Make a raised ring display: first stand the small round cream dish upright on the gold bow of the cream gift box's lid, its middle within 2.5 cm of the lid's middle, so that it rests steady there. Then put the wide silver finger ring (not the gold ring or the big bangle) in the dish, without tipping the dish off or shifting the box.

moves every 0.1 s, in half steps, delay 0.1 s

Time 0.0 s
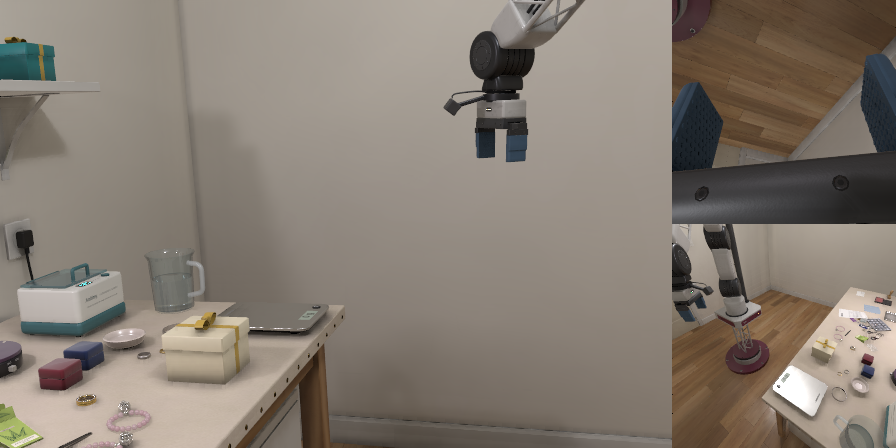C510 R578532595497600501466498594094e639402474

hold
R489502498499500501500
R470508497499500504500
R446514494498502509500
R422520491498502511500
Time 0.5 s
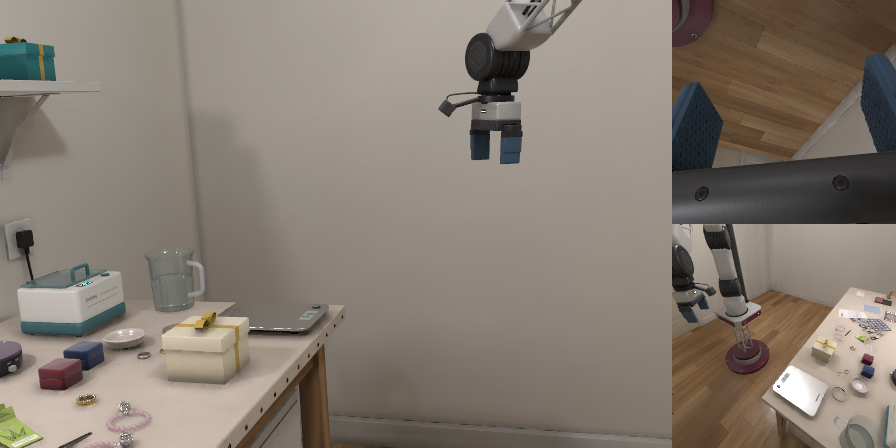C510 R572533595494600500466498594094e637403476

R402524489496502513500
R395528488495502514500
R392530488495502517500
R389528489495502517500
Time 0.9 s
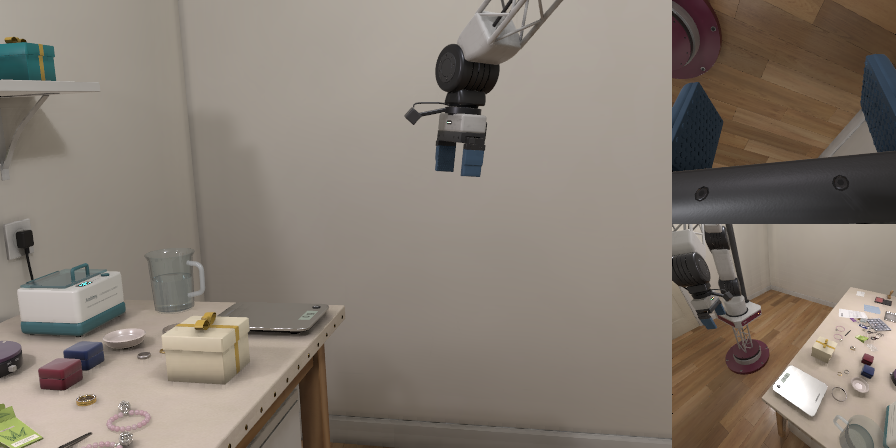C510 R550539592484599498468497595094e630405483

R389528486495502517500
R387528487495502517500
R389528489495502517500
R389528489495502517500
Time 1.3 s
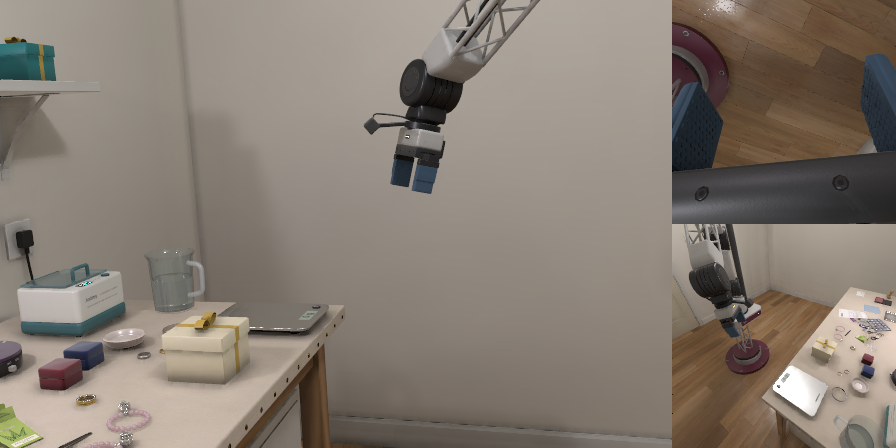C510 R529544590474596495469497595094e622408488

R390528487495502517500
R390528487495502517500
R387528487495504517500
R389528489495504517500
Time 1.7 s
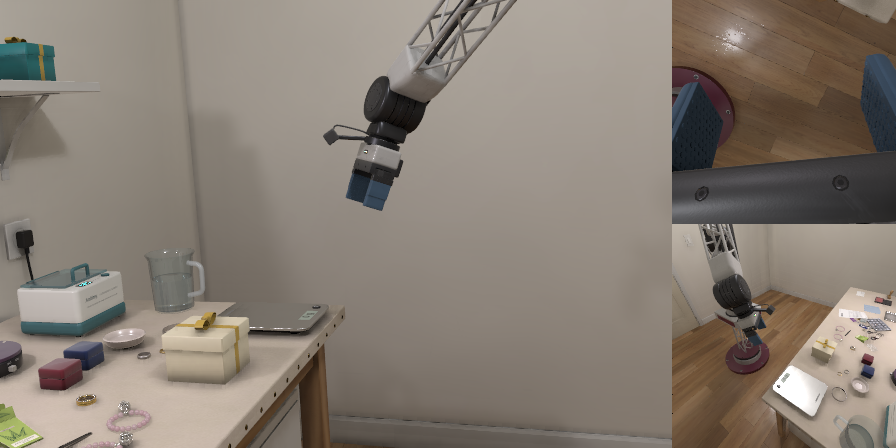C510 R506550587463593492471497596094e611412495

R389528489497502519500
R389528489497502519500
R390528487495502517500
R390526487495502517500
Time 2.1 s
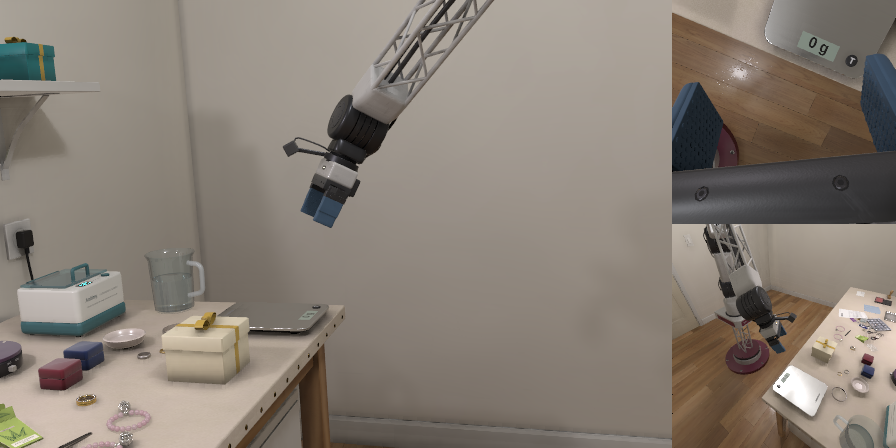C510 R480556584451587489474497596094e596420503

R389526489495502517500
R389526489495502517500
R389528489495504517500
R389526489495504517500
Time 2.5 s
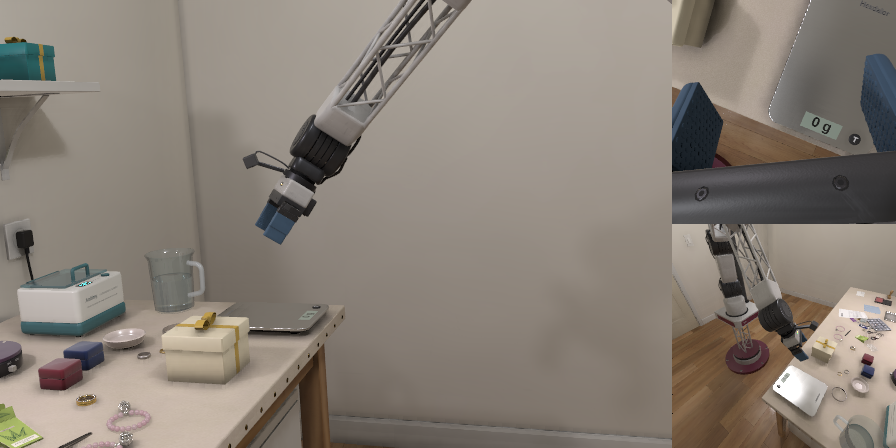C510 R456562582441580487476498597094e582428508

R389528489495502517500
R389526489497502519500
R390526490497502519500
R390526490495502517500
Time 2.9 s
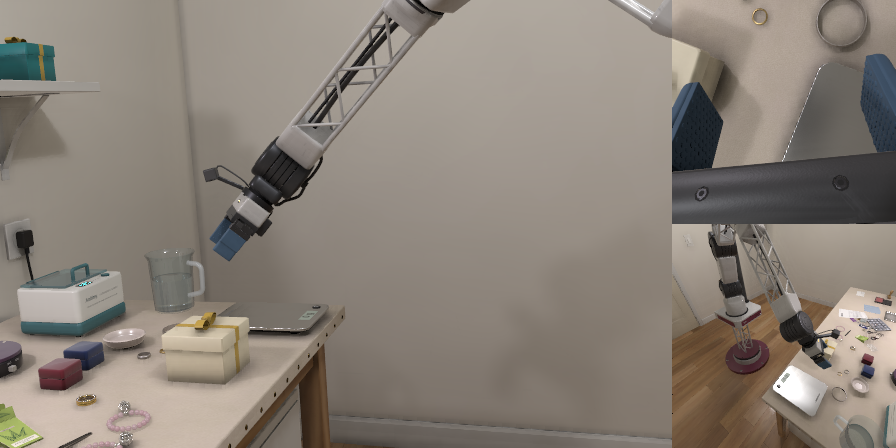C510 R436567579433573486477498597094e572435511

R390528490495504517500
R389526489495504517500
R390526490495502517500
R390526487495502517500
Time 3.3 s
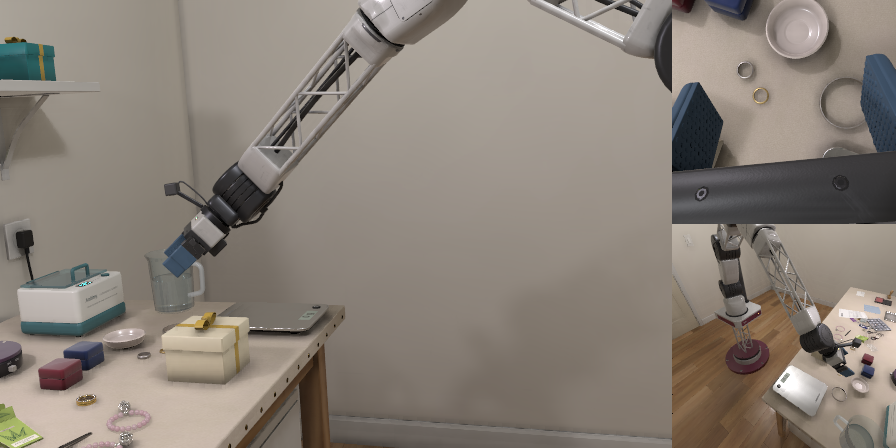C510 R413572577425564485480499598094e558447514

R399524490497502516500
R412520490498502514500
R433514493498502511500
R457510496499502507500
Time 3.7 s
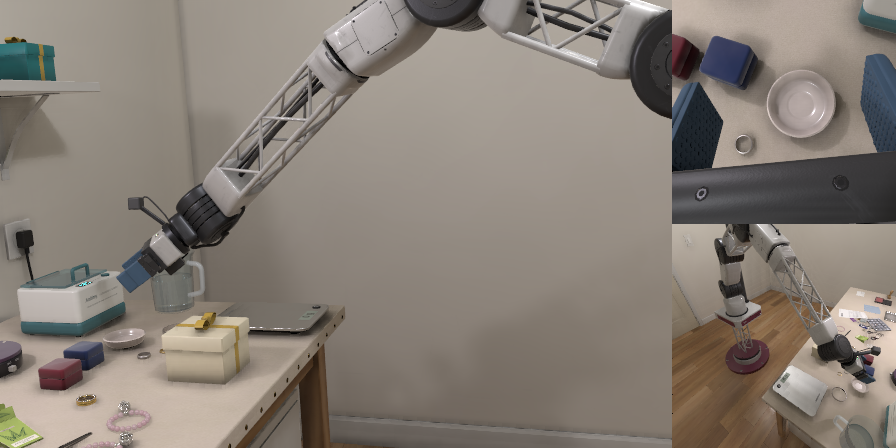C510 R392577574419556484481500598094e545460516

R479506500
R492500500500500503500
hold
hold
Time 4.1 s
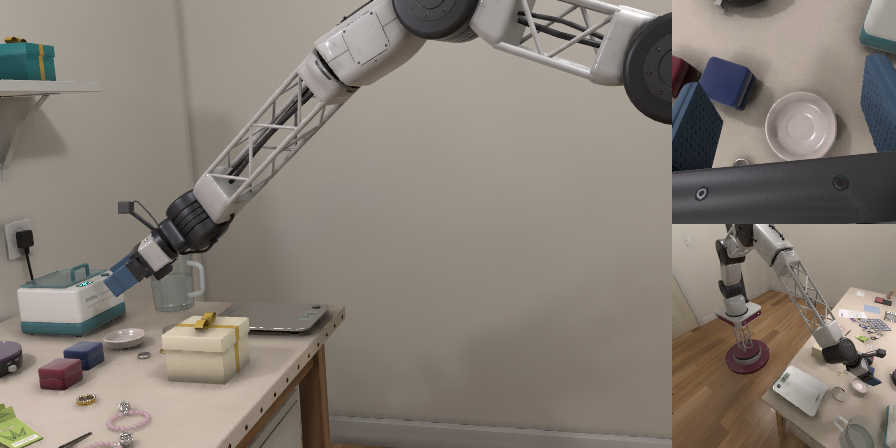C510 R388578574417554484481500598094e541464516

R500504500
R500522500
R503542500
R504564501
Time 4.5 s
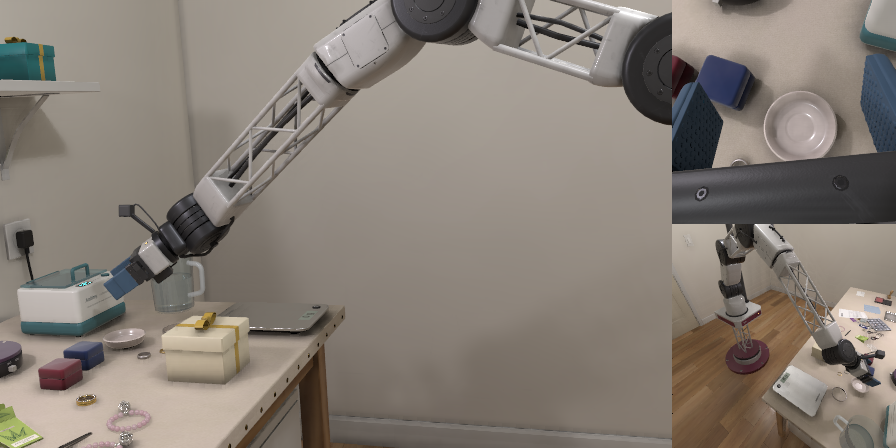C510 R388582574417554484481500598094e540466517

R504572501
R503564500
R500542500
R500520500
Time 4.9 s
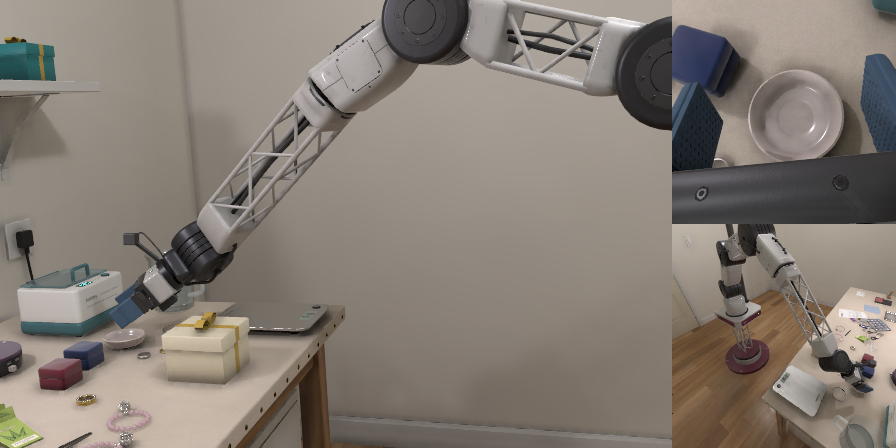C510 R389594574417554484481500598094e538472519

hold
hold
hold
R501512501
R500524503499502499500
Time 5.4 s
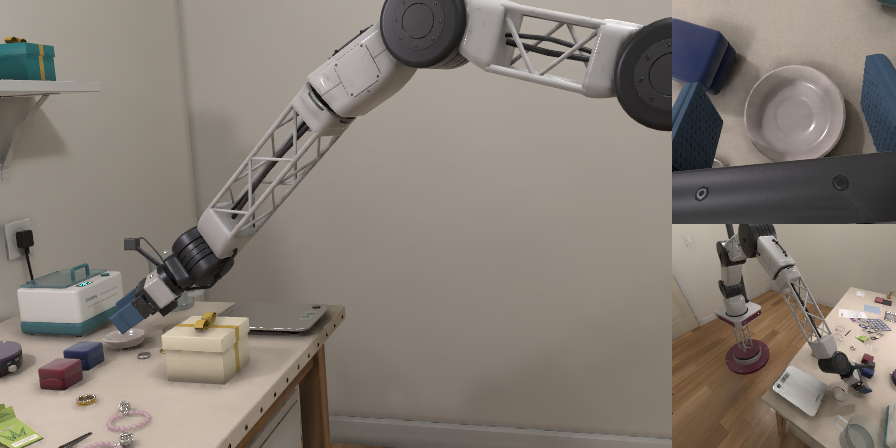C510 R389596574417553484481500598094e537474519

R500530500
R500528500
R500526500
R500520500
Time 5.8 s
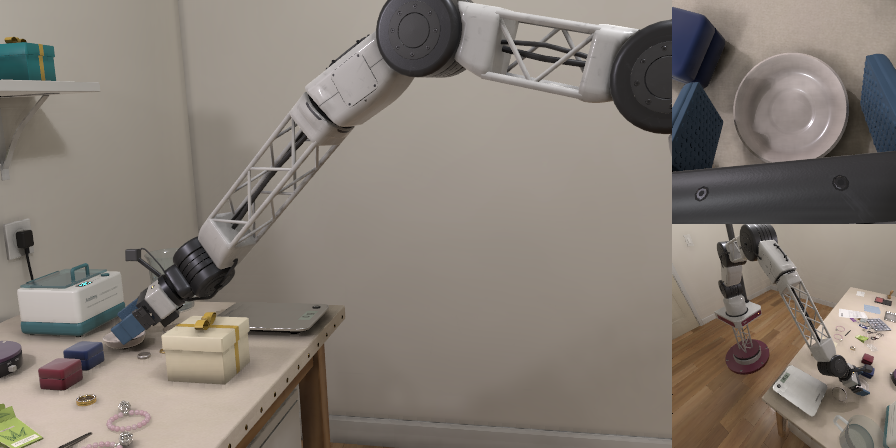C510 R389602575417554485482501598094e536476520

R500510500
hold
hold
R500500500500500500494
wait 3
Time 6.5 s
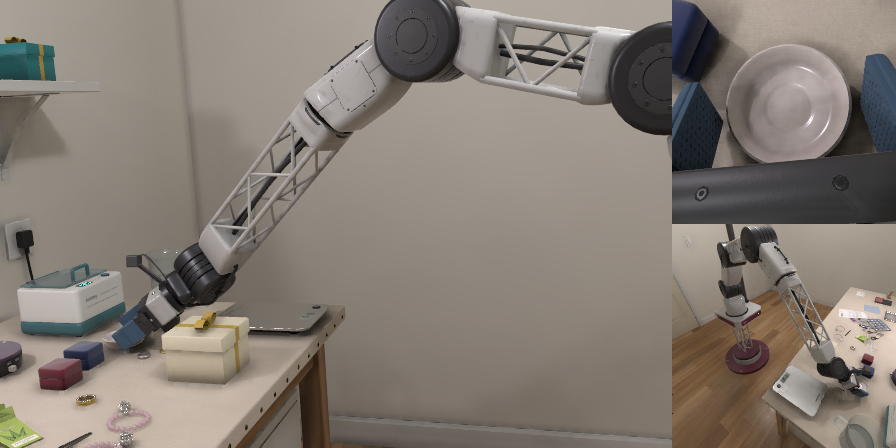C510 R389604575417554485482500598094e535478520

hold
R500498500500500500494
hold
R500500500500500500494
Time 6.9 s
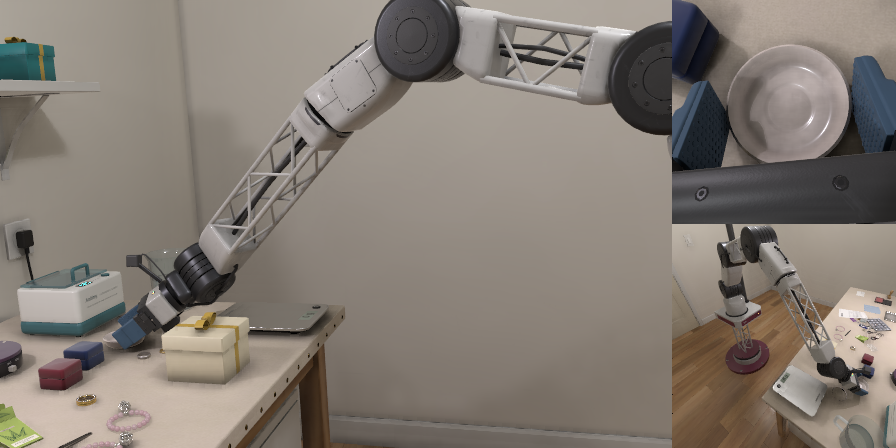C510 R389604575417554485482500598082e535478520

hold
R500500500500500500494
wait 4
R500484500
R501464499
R511442491500498500500
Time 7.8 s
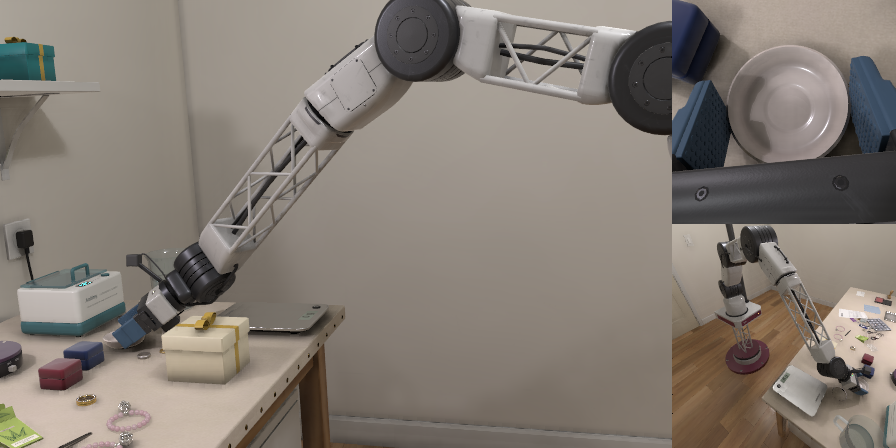C510 R389602575417554485482500598078e536476520

R526436477
R546440461500496500500
R563450449500494500500
R572460441500492500500
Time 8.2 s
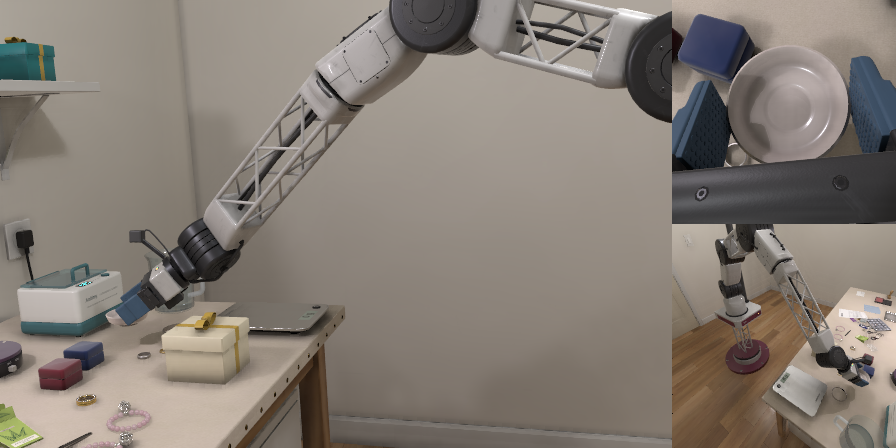C510 R395590570417554483480500598078e542466516

R575464438500490500500
R576468437499490499500
R576468437499492499500
R576470437500492500500
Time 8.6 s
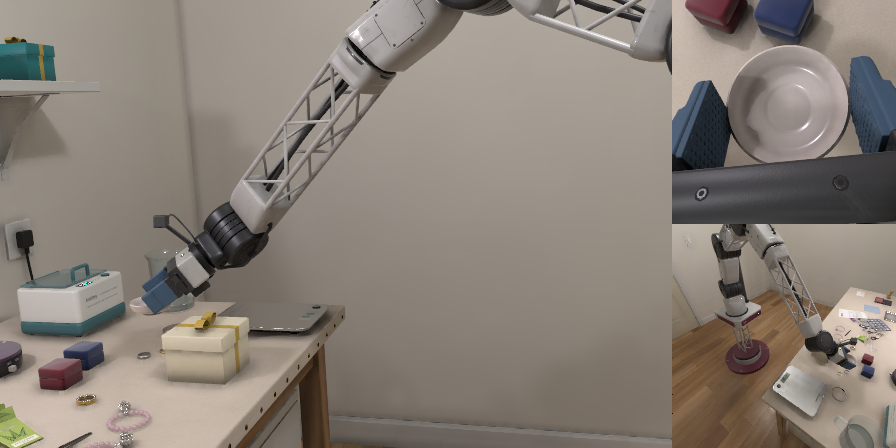C510 R412581556418554478474500597078e557450506

R576470437500492500500
R573470440500492500500
R571474443500492500500
R561482450499492499500
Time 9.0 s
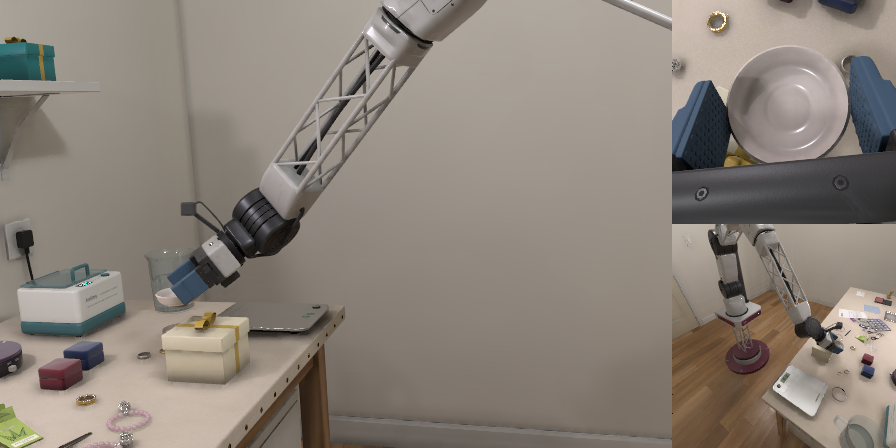C510 R428575543420553474469500595078e569440498

R550492459499494499500
R530510476
R512520489500498500500
R503518497
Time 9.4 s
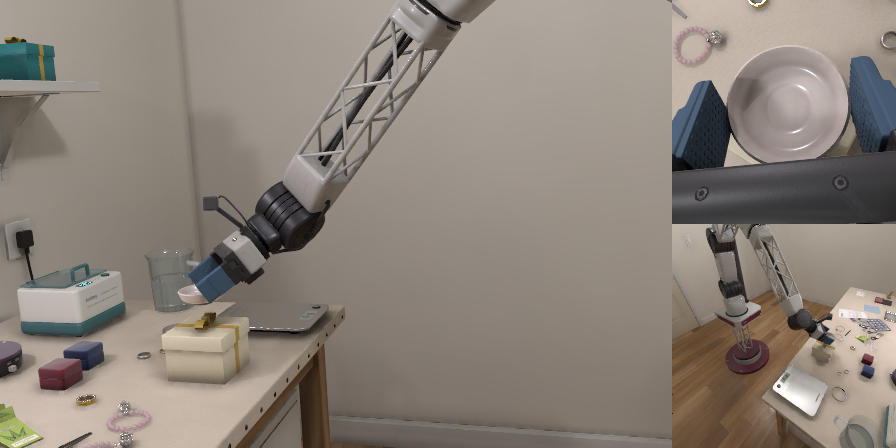C510 R437575535421554471466501594078e573438495

hold
hold
R499508501
R497516503
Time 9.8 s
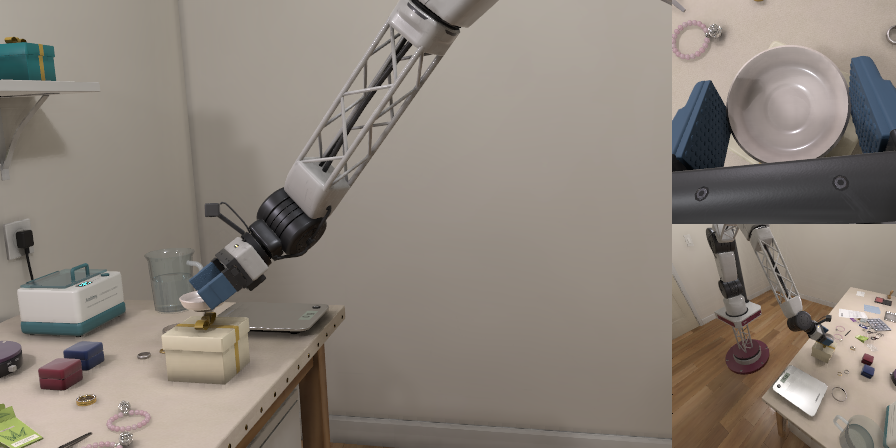C510 R437577535421554471466501594078e573439496

R499518501
R500512500
R500506500
hold
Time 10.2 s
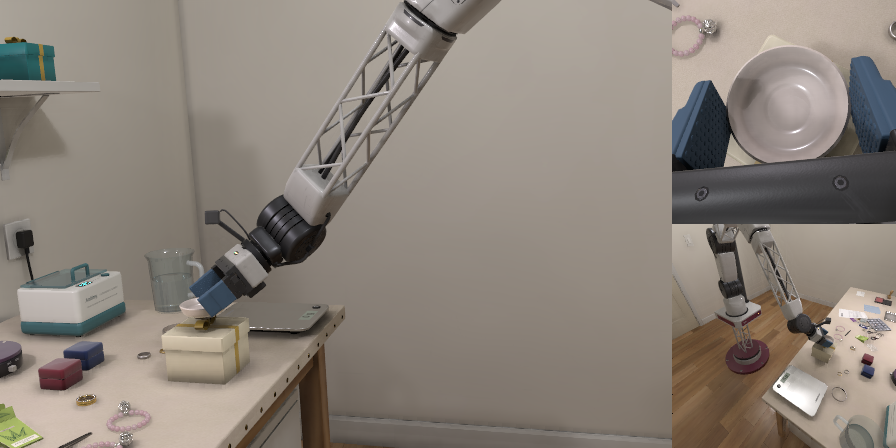C510 R437579535421554471466501594078e571440496

R500500500501500499500
hold
hold
R500502500500500500515
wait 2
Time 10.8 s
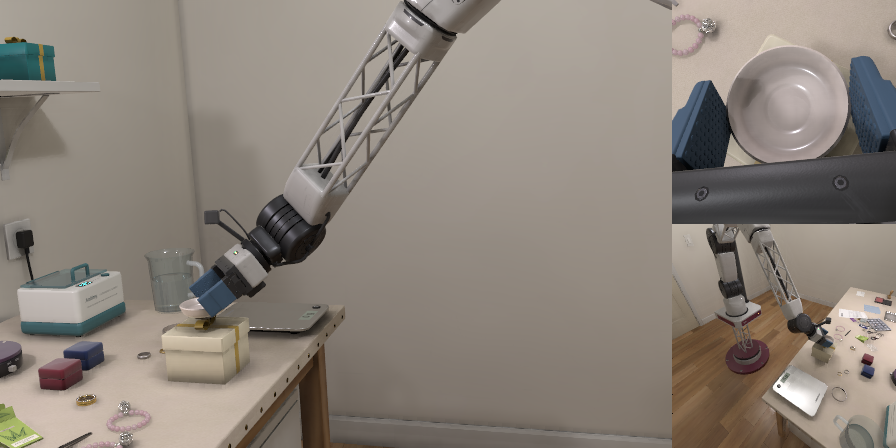C510 R437579535421554471466500594078e571440496

hold
hold
hold
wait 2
R500480500
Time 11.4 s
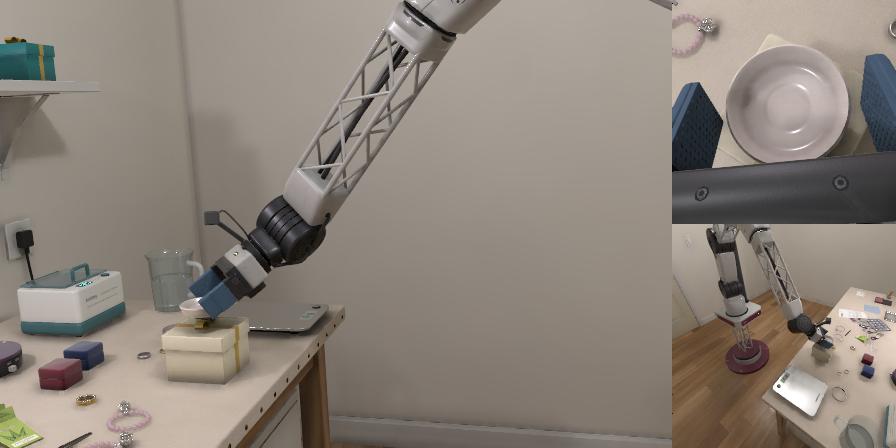C510 R437580535421554471466500594093e571440496

R497462503500500500494
R486454509500498500500
R472460516500496500500
R453474528500492500500
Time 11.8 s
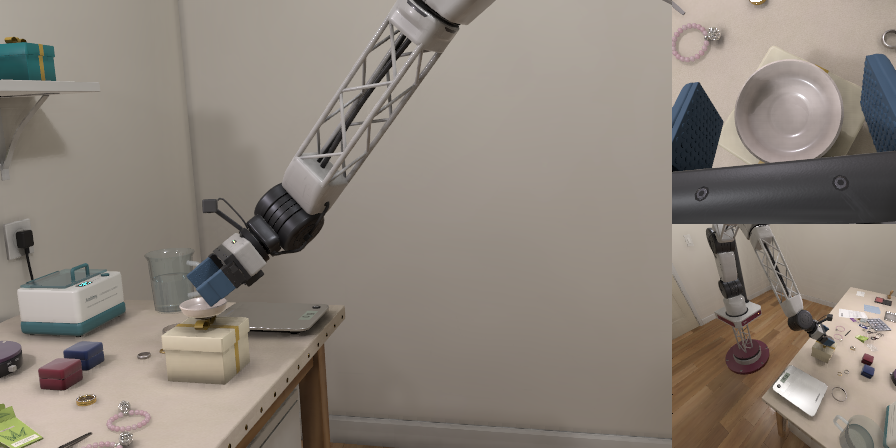C510 R435572537421554470465500594092e573437496

R435488539500490500494
R423500546501488499500
R413502551501488499494
R411512554500486500500
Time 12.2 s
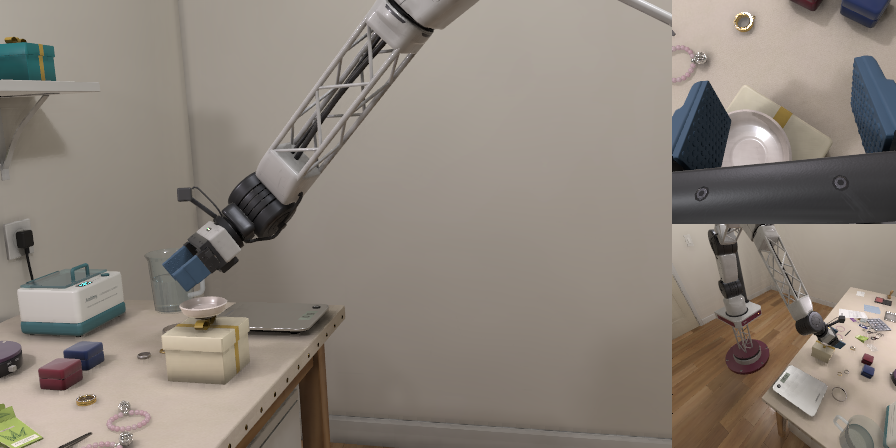C510 R421570545424555465458500591076e561444503

R415522552500486500494
R430546542501490499500
R449570529500494500494
R472584516500496500500
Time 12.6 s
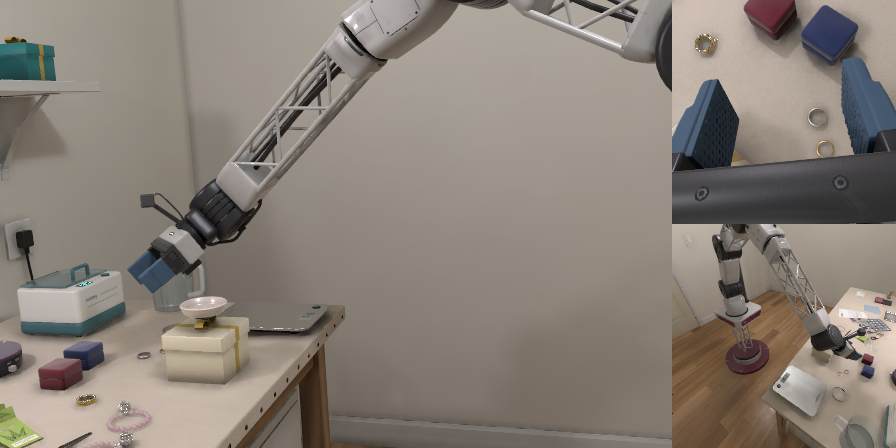C510 R405575554428556459450500587070e550454511

R490580505501498501494
R500560500
R500542500500502500494
R500518500
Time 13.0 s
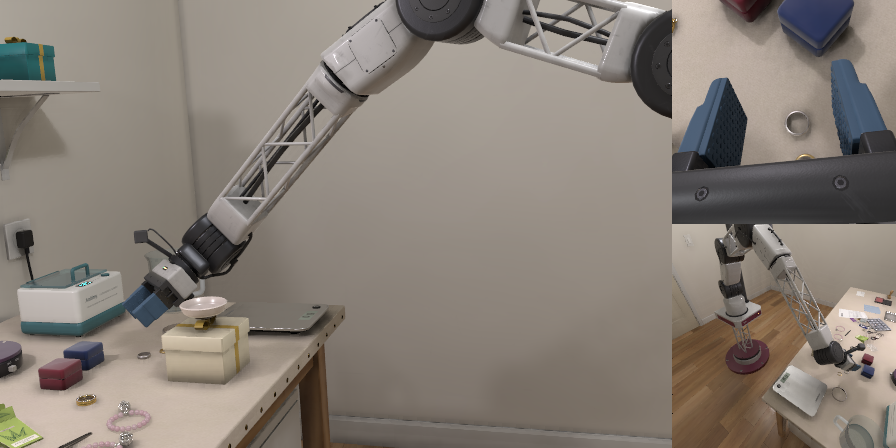C510 R402592556429556457448500586052e542466516

R501508499500500500494
R500500500
hold
R500502500
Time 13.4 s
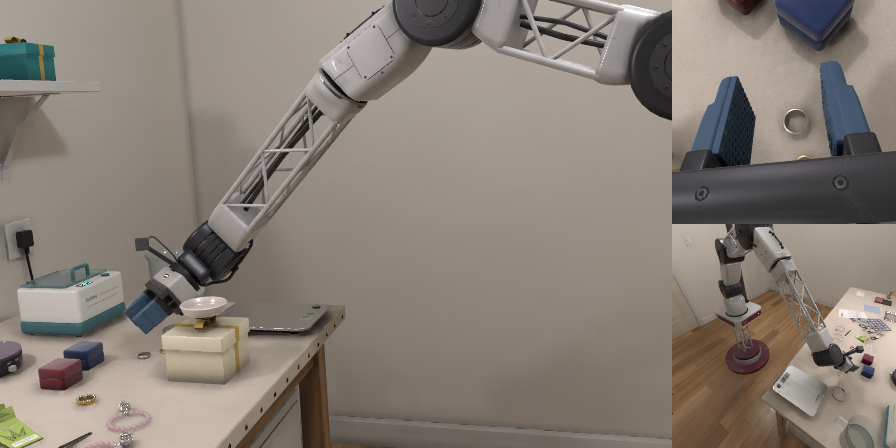C510 R402593556429556457449500586046e542466516

R500514500
R500528500
R500540500500500500497
R500542500500500500497
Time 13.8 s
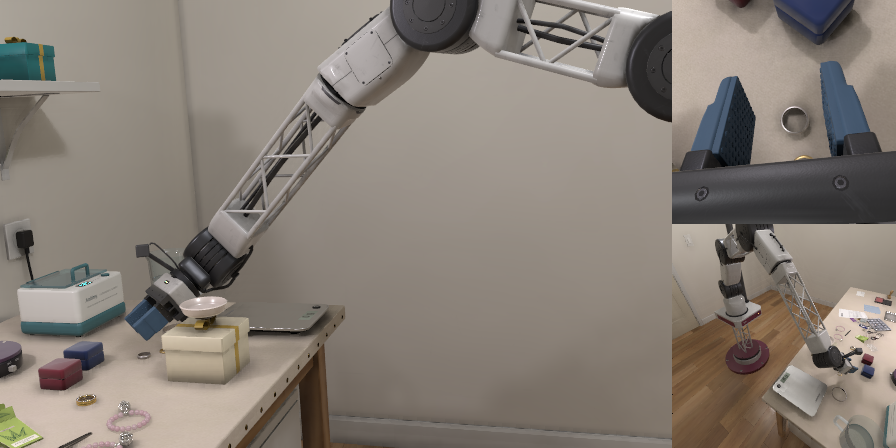C510 R402599556429556457449500586046e540469517

R500536500
R500524500
R500520500
R500516500
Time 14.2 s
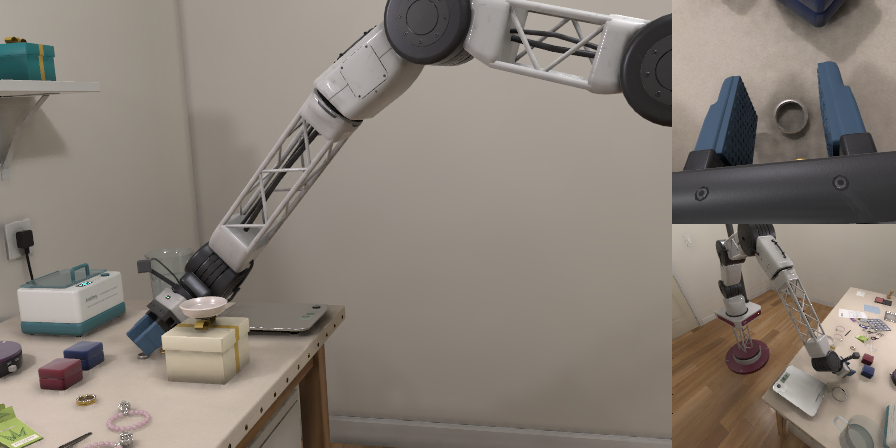C510 R402605556429556457449500586043e538473518

R500510500
hold
R500500500500500500494
hold
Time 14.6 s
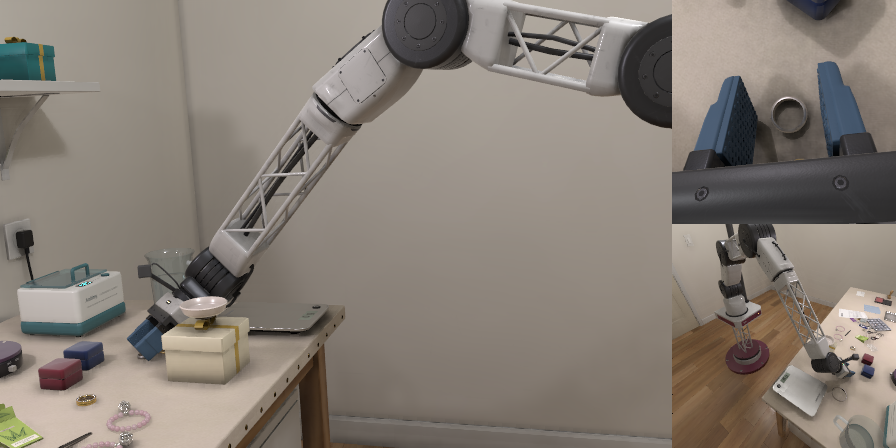C510 R402606556429556457449500586037e538473518

R500500500500500500494
hold
R500500500500500500494
hold
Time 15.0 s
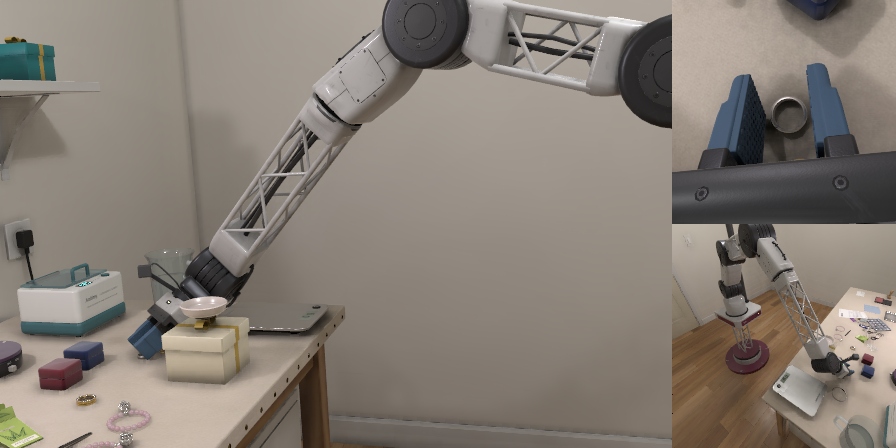C510 R402606556429556457449500586025e538473518

R500500500500500500494
hold
R500500500500500500494
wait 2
R500482500
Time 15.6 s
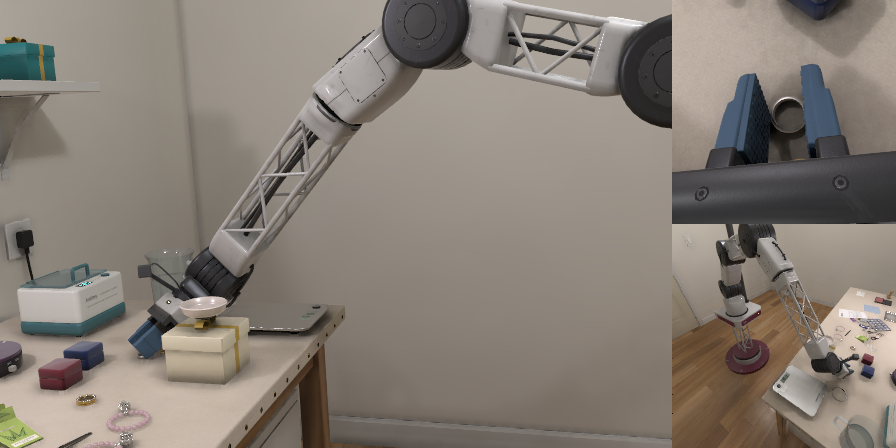C510 R402606556429556457449500586024e538473518

R500460500
R500434500
R503420497
R514406491500506500500
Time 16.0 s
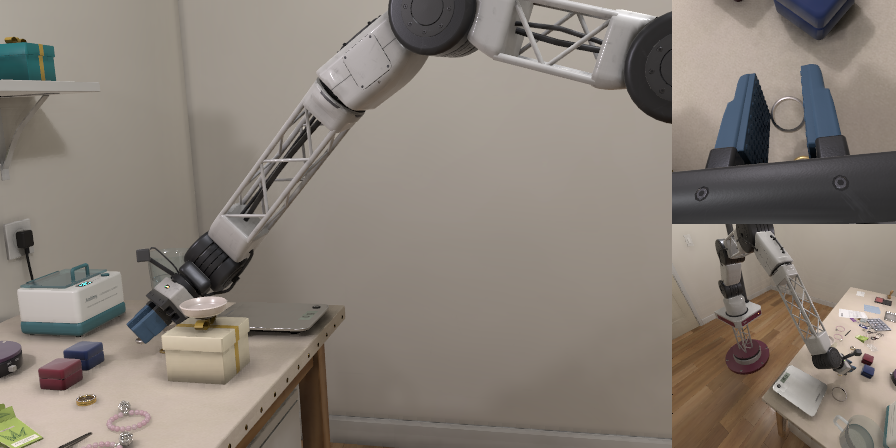C510 R402596556429556458449500586024e540469517

R527410482500512497500
R547422469501520496500
R563436460501526496500
R574450454503530494500
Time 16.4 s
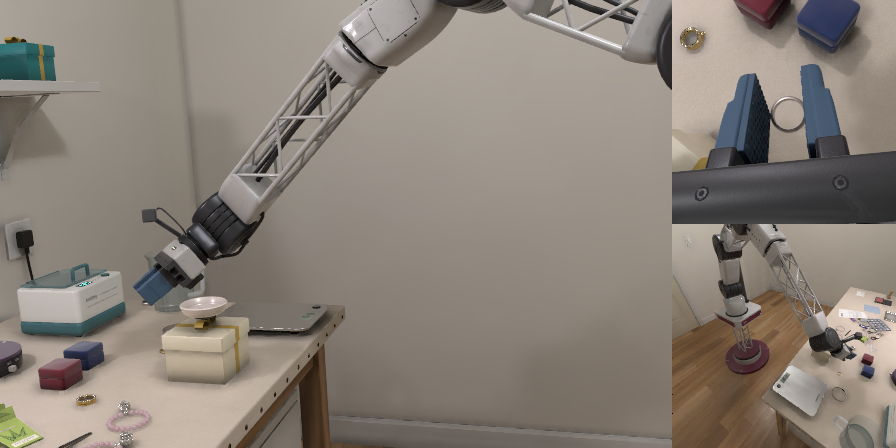C510 R411577550424557468461500592024e555449506

R578458452501532493500
R578464452501532493500
R575468452501532493500
R564480459503528494500
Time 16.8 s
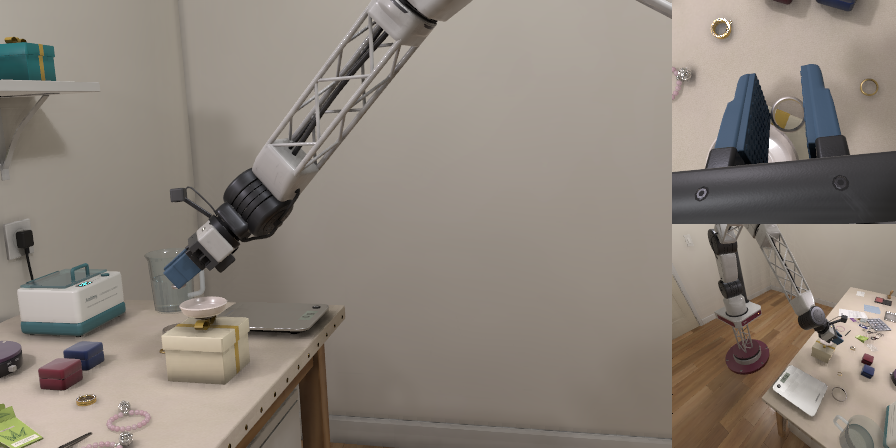C510 R428569540422561487484501599024e572435492

R552494466501522496500
R529514480500512497500
R511524494
R501520501
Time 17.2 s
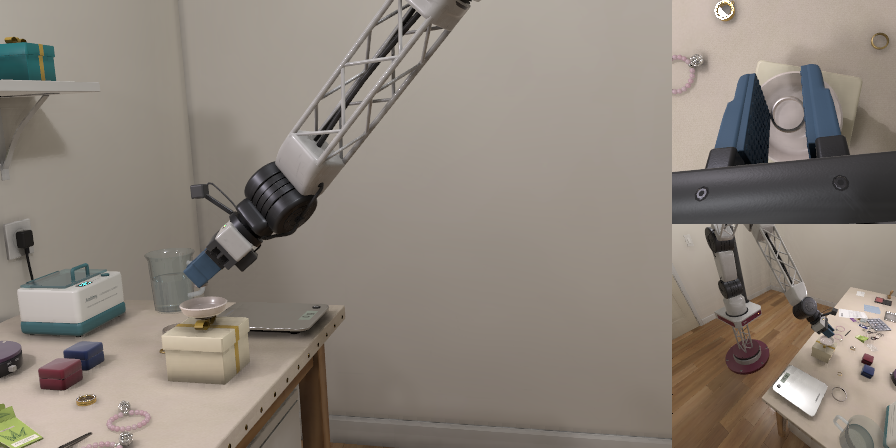C510 R435570536422563495494500600024e578433487

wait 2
R500500500
R499502499
R499516499
R499530499
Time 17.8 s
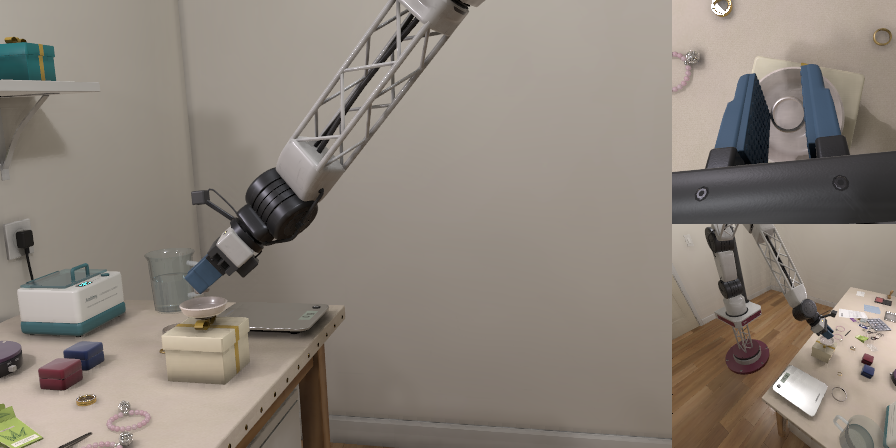C510 R435571536422563495494500600024e577434488

R501534499
R501528499
R500520500
R500516500
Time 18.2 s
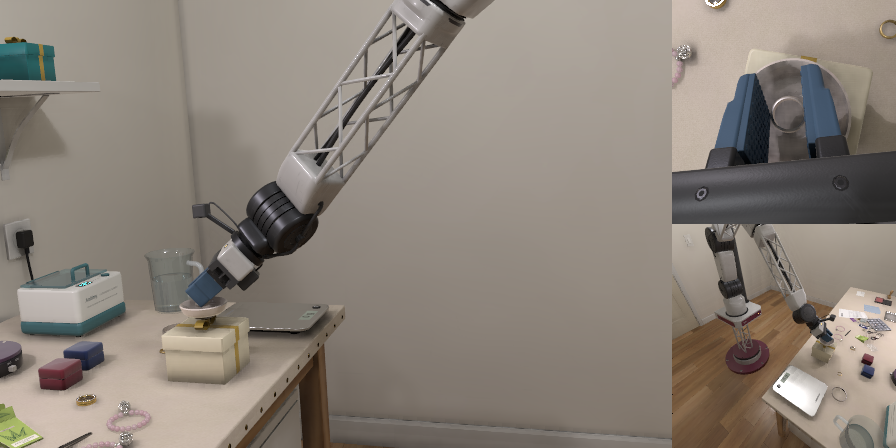C510 R435578535422563495494500600024e574438489

hold
R500502500
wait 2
R500500500500500500515
R500500500500500500505
hold
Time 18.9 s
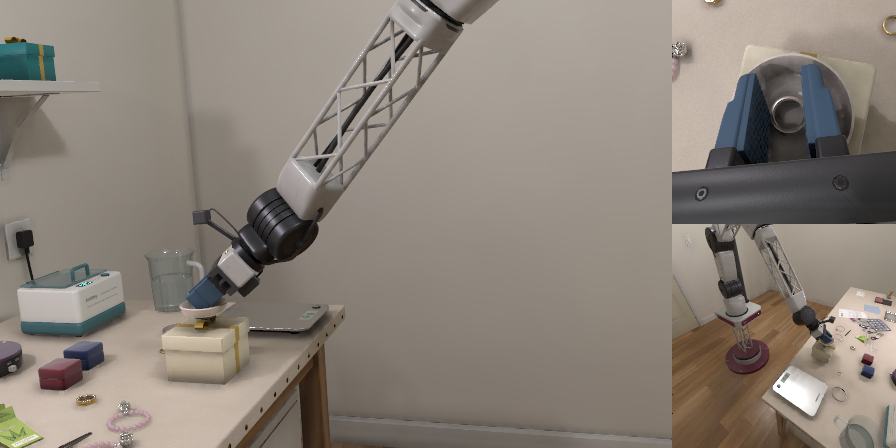C510 R435579535422563495494500600024e574438489

hold
hold
hold
R500490500
R501474501
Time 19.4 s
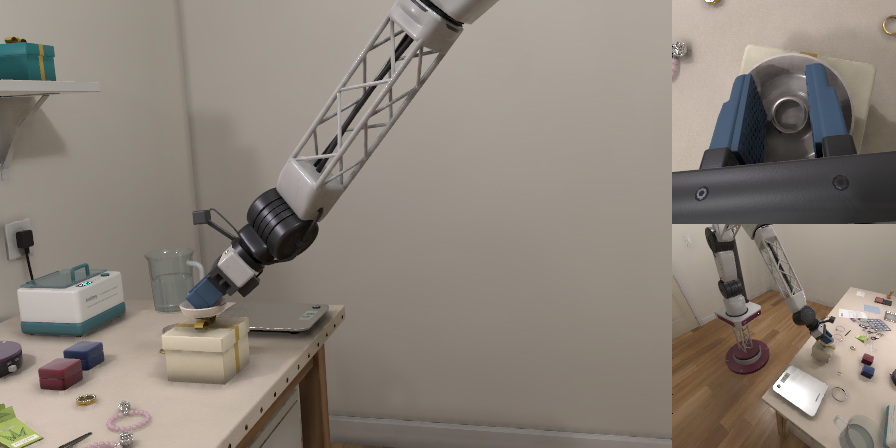C510 R435579535422563495494500600029e574438489

R503454500
R506442500
R521432500500500500540
R545426503500500500540
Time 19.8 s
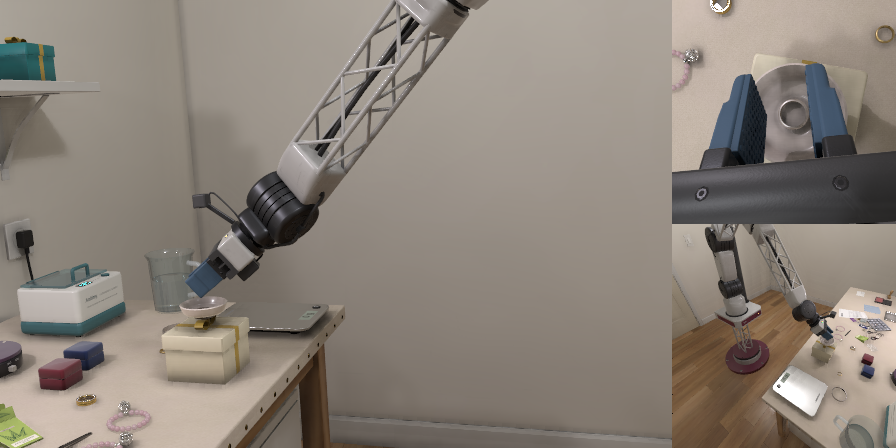C510 R435571535422562495494500600029e578433487

R561426504500500500540
R567438504500500500540
R560456503500500500540
R544472502500500500530
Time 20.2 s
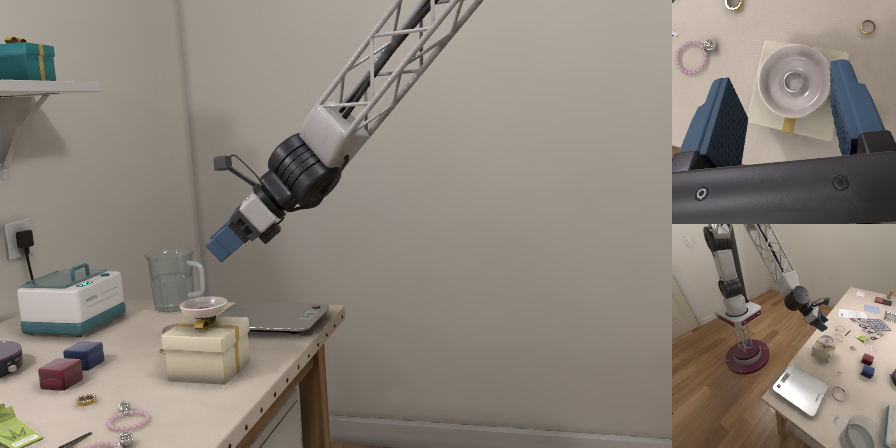C510 R449555536422562496494500600069e594422482

R526484502
R510494501
hold
hold
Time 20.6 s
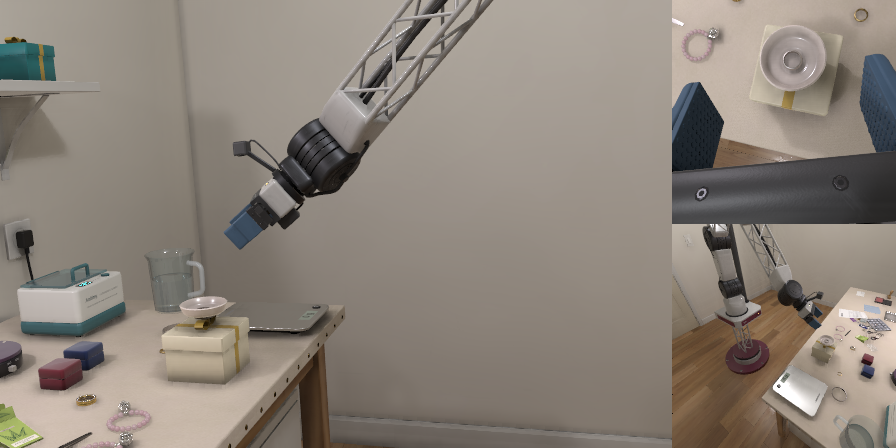C510 R453552537422562496494500600093e598420481

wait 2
R501500499
hold
R500500500
hold
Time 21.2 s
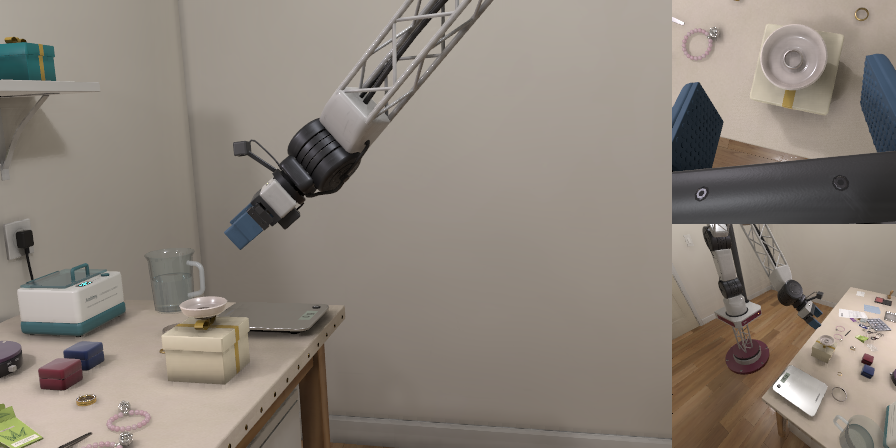C510 R454552537422562495494500600093e598420481

hold
hold
hold
hold
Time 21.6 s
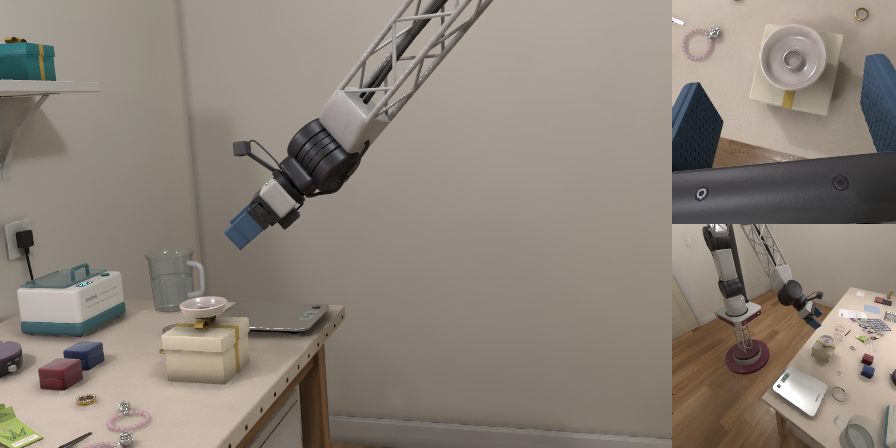C510 R454552537422562495494500600093e598420481

hold
